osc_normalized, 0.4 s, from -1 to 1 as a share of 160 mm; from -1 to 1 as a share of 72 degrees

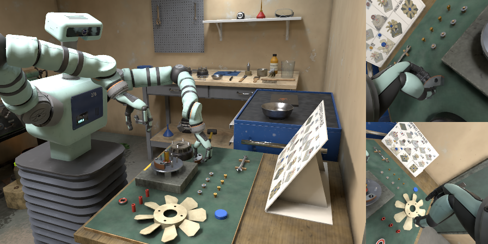R 429 -166 275, 0 0 -100, 100 0 0, 31, tips 12 9 104, 13 69 105, 5 37 62. L 505 153 37, -34 2 -94, -94 6 34, 16, tips 13 -26 104, 19 -55 105, 5 -55 105. Base. Camera 885 -912 583, -37 87 -32, 93 37 -4

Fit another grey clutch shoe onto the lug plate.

[-0.001, 0.002, 0.001, 0.000, 0.000, 0.000, 0.24, 0.000, 0.000, 0.000, 0.000, 0.000, 0.000, 0.000, 0.000, 0.000, -0.057, -0.237, 0.384, 0.003, -0.027, 0.001, 0.97, 0.000, 0.000, 0.000, 0.000, 0.000, 0.000, 0.000, 0.000, 0.000, 0.000, 0.000, 0.000]
